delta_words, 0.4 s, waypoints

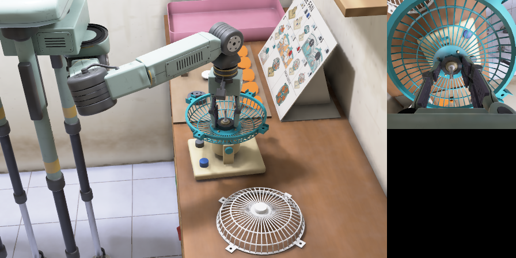R 59 941 1324, 0 100 0, -98 0 21, 46. Base. Camera 1084, -2 59 81, 100 3 0

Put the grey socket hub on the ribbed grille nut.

R right 0 cw 1 open 10 B500500500
